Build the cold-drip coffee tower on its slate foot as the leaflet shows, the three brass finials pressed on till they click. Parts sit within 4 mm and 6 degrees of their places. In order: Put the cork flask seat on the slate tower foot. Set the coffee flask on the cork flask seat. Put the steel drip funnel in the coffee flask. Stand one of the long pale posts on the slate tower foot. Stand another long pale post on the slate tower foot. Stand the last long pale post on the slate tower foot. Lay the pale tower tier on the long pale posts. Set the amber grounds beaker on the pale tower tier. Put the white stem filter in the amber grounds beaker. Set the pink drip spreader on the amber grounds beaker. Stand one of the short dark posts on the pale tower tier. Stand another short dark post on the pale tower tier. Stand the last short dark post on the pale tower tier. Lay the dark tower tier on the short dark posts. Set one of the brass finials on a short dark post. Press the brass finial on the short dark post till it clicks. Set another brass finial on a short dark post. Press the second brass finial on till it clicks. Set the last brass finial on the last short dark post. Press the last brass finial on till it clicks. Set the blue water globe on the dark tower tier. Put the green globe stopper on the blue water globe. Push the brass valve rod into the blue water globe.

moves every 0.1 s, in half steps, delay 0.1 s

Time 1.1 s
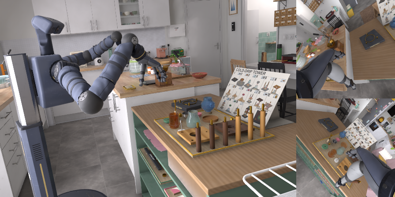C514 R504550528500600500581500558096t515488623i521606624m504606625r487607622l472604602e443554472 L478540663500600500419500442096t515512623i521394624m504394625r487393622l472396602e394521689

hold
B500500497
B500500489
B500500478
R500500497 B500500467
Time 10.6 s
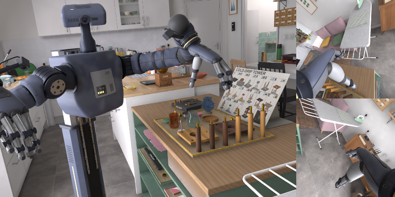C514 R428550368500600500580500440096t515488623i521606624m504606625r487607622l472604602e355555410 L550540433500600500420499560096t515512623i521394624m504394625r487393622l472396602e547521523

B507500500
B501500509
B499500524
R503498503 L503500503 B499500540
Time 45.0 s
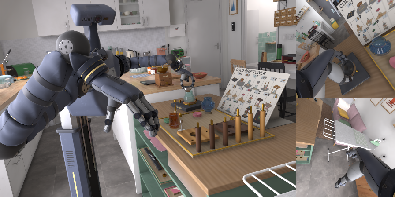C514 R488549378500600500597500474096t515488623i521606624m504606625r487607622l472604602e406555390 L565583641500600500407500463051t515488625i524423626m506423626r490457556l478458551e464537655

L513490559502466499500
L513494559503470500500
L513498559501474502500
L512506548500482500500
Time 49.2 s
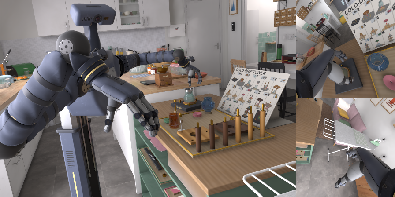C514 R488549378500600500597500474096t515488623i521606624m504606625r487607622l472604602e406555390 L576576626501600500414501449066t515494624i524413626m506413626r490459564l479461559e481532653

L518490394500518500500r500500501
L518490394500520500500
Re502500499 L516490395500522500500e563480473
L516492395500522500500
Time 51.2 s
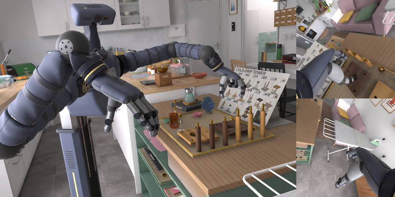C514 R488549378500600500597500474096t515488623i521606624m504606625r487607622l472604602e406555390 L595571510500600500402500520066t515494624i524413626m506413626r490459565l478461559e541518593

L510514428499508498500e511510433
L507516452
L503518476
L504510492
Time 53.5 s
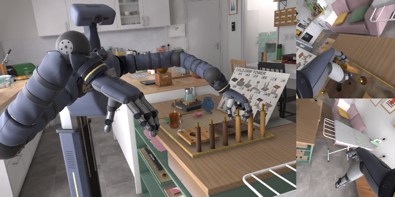C514 R488550378500600500597500474096t515488623i521606624m504606625r487607622l472604602e406555389 L596593495500600500403500525037t515479625i523428625m506427626r490459566l479461559e544529577

hold
Lt500490500i500508500m500509500
Lt500487500i500512500m500512500
Lt500488500i500512500m500512500
Lt500496499i500502500m500502499
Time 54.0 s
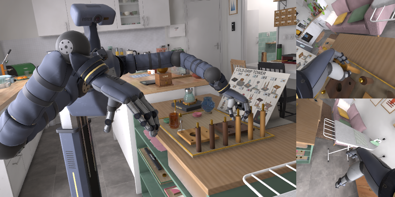C514 R488549378500600500597500474096t515488623i521606624m504606625r487607622l472604602e406555390 L596593496500600500403500525019t515470625i524436626m506436626r490459566l479461559e544529577

Lt500491497i500502499m500504498r500500498l500500498
Lt501484495i499505498m500506497r500500497
L498494501t501484494i499508497m500508496l501500497
L498482501t501484495m500509497r500500497
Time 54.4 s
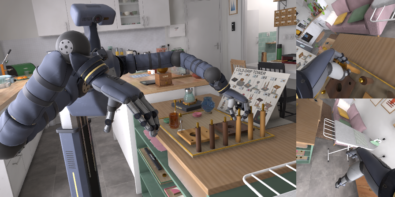C514 R488550378500600500597500474096t515488623i521606624m504606625r487607622l472604602e406555389 L596593496500600500403500525015t516467624i524437625m506437625r490459564l479461558e544529577

L500464506i499508497m500510496r500500497l501499498
L500448513l500500498
L497440534500498500500r500500497l500500498
L495444565500492500500
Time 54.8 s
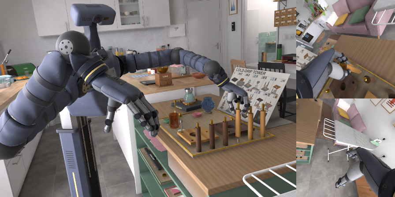C514 R488550378500600500597500474096t515488623i521606624m504606625r487607622l472604602e406555389 L596585498500600500403500525014t515467624i524438625m507438625r490459561l479460555e544526579

L494454589500486500500m499509497r500499497l500499498e485470575
L494462599500482500500e481472576
L494466602501480502500e476480577
L494472602501478502500i498507498r499499498l500499498e472484576
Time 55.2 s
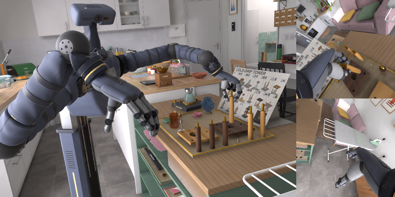C514 R488549378500600500597500474096t515488623i521606624m504606625r487607622l472604602e406555390 L594575517501600500401501514014t515467624i524438624m506438625r490459558l479460553e541520594

L494474602500476500500
L494476605501474502500
L495476606501474502500
L494480605501472502500
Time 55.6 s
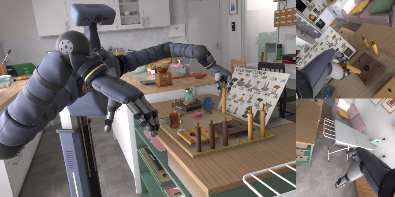C514 R488549378500600500597500474096t515488623i521606624m504606625r487607622l472604602e406555390 L593569539500600500400500496014t515467624i523438625m506438625r490458556l478459551e534518611

L494480605500470500500e459494560
L494480602500470500500
L493482603501470502500
L494482605501470502500
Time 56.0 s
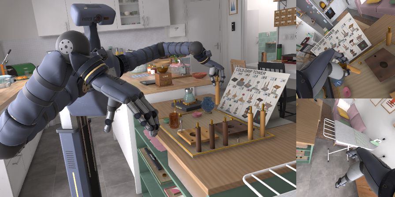C514 R488549378500600500597500474096t515488623i521606624m504606625r487607622l472604602e406555390 L591565562500600500403500474014t515467624i523438625m506438625r490458556l478459551e525518624

L495482606503468500500
L494482605503468500500
L496482603500468500500e460502536
L496484603500468500500e460502534
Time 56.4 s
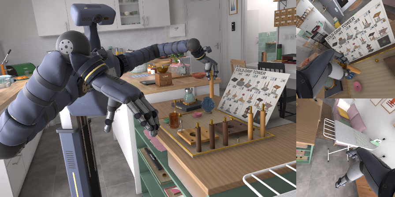C514 R488549378500600500597500474096t515488623i521606624m504606625r487607622l472604602e406555390 L590561585500600500412500452014t515467624i523438625m506438625r490458556l478459551e516520634

L494486605501468502500e463510531
L492486606501468502500e464510528
L494490605502470499500
L494492605502472499500
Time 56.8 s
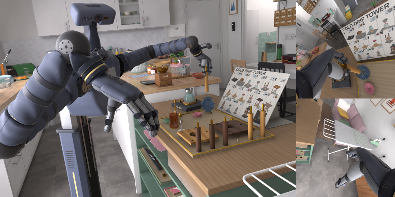C514 R488550378500600500597500474096t515488623i521606624m504606625r487607622l472604602e406555390 L588558608500600500426500432014t515467624i523438625m506438625r490458556l478459551e508521641

L494494605500472500500
L492498606500472500500
L494504607503474500500
L495510606503476500500
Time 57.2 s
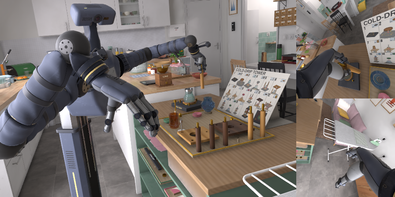C514 R488549378500600500597500474096t515488623i521606624m504606625r487607622l472604602e406555390 L587558631500600500442500419014t515467624i523438625m506438625r490458556l478459551e501524645

L496516603500478500500
L494526599500480500500
L493542595502482499500
L494556583502486499500
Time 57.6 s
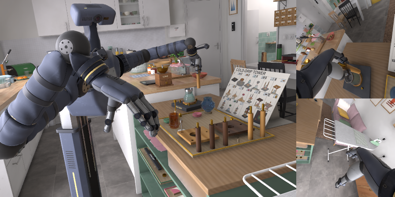C514 R488549378500600500597500474096t515488623i521606624m504606625r487607622l472604602e406555390 L585562653499600500456500410014t515467624i523438625m506438625r490458556l478459551e496527648

L495564565500490500500
L498566541
L500556521502498499500
L498540507
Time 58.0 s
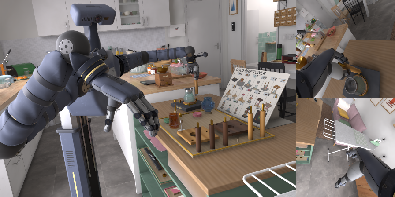C514 R488549378500600500597500474096t515488623i521606624m504606625r487607622l472604602e406555390 L584576666499600500461500408014t516467624i523438625m506438625r490458556l478459551e494529649

L498524501
hold
hold
hold
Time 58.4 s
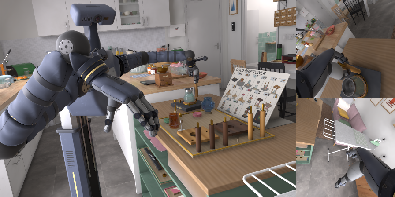C514 R488549378500600500597500474096t515488623i521606624m504606625r487607622l472604602e406555390 L584581666500600501462501408014t515467624i523438625m506438625r490458556l478459551e493530649

hold
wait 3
L499508498503500500500
L497516497504500502500
L497514497504500502500
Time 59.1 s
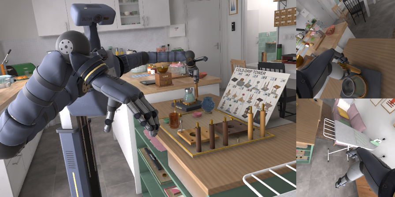C514 R488549378500600500597500474096t515488623i521606624m504606625r487607622l472604602e406555390 L584582666500600502462502408014t515467624i523438625m506438625r490458556l478459551e493530649

L499510498
L498508501t500485495i499507498m500509495r500499500
L498508501
L500508500
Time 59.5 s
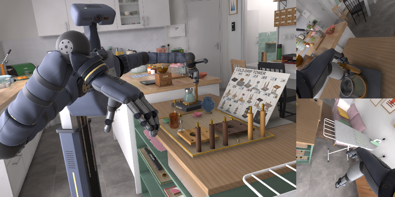C514 R488549378500600500597500474096t515488623i521606624m504606625r487607622l472604602e406555390 L584584666499600503462503408014t515467624i523438625m506438625r490458556l478459551e494530649

L500510500
L500512500
L500512500
L500514500
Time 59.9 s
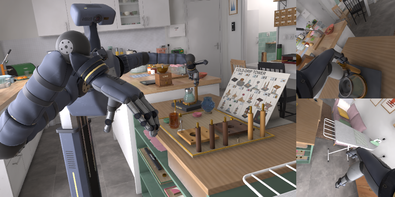C514 R488549378500600500597500474096t515488623i521606624m504606625r487607622l472604602e406555390 L584587666499600503462503408014t515467624i523438625m506438625r490457556l478459551e494530649

L500516500
L500512500
L498508501
hold
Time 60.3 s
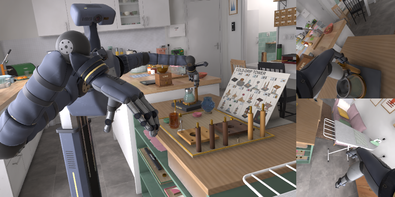C514 R488549378500600500597500474096t515488623i521606624m504606625r487607622l472604602e406555390 L584589666499600503462503408014t515467624i523438625m506438625r490457556l478459551e494531649

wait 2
L500502500t501488497i499505499m500507498
L500500500t500496499i500502500m500502499
Lt500501500i500499500m500499500
L500498500t500502500i500498500m500498500
Lt500503500i500497500m500497500
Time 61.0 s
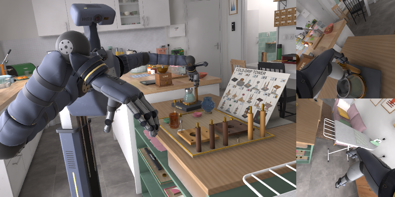C514 R488550378500600500597500474096t515488623i521606624m504606625r487607622l472604602e406555390 L584589666499600503462503408017t515469624i524437625m506436625r490457556l478459551e494531649

L500496500t500504500i500496500m500496500
L498486501t500510500i500491500m500492500r500501502l500500503
L498472501i500493500r500502506l500501503
L500452500i500495500r500501504l501502506
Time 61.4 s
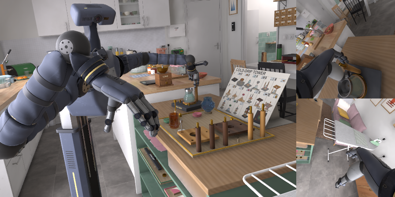C514 R488549378500600500597500474096t515488623i521606624m504606625r487607622l472604602e406555390 L584587666499600503462503408031t515476624i524430625m506430625r490458557l478459552e494531649

L502436496
L503426476500502500500m500499500r500500502l500500503
L508428451500504500500l500500502
L512448424500510503500r500500502l500500502
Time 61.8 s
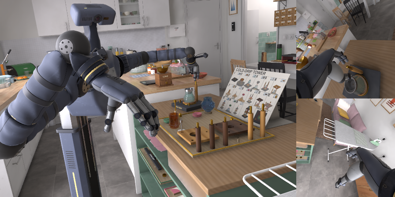C514 R488549378500600500597500474096t515488623i521606624m504606625r487607622l472604602e406555390 L584573663499600503461503408038t515480624i524427625m506427625r490459562l478460557e494529649

L517468405500514503500r500500502
L518482394500518500500r500500502
L518490394500520500500r500500502
L516494395498524501500e531488481
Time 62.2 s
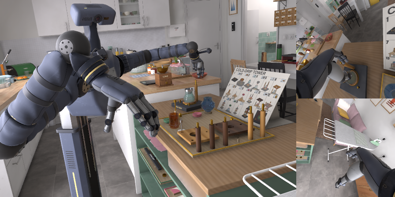C514 R488550378500600500597500474096t515488623i521606624m504606625r487607622l472604602e406555390 L588566642499600504450503413038t515480624i524427625m507427625r490459564l478461559e499528647

L516494395498526501500r500501501e533486480
L518494394498526501500r500501501e536490477
L518498394498528501500e535488476
L518500394497530500500
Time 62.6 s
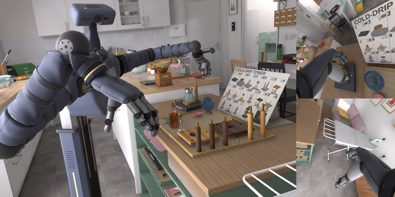C514 R488549378500600500597500474096t515488623i521606624m504606625r487607622l472604602e406555390 L592565619499600503435502424038t515480624i524427625m507427625r490460566l478461559e506526642

L516500395497530500500
L516502395498530501500
L518502394500532500500
L518502394500532500500
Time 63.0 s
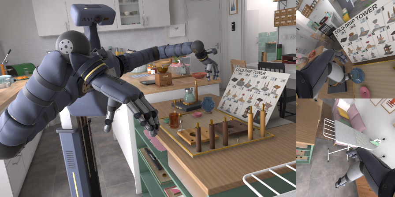C514 R488549378500600500597500474096t515488623i521606624m504606625r487607622l472604602e406555389 L596565596499600503419501441038t515480624i524427625m507427625r490460566l478461559e515523636

L518502394497532500500
L516502395497532500500e539492456
L516504395498532501500e540488451
L516502395500532500500e538494449
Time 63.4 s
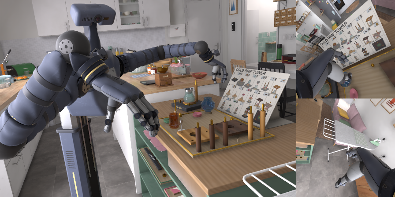C514 R488549378500600500597500474096t515488623i521606624m504606625r487607622l472604602e406555390 L600566572500600502407501462038t515480624i524427625m507427625r490460566l478461559e524522627

L516504395499530498500e539496444
L518504394497530500500
L518504394497530500500
L516506395500528500500
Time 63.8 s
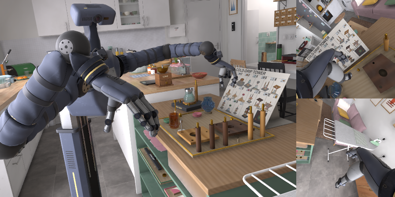C514 R488549378500600500597500474096t515488623i521606624m504606625r487607622l472604602e406555390 L604567549500600501401500485038t515480624i524427625m507427625r490460566l478461559e533521614

L516508395500526500500
L518508394499524498500e526498428
L516510395497524500500
L516512398497522500500
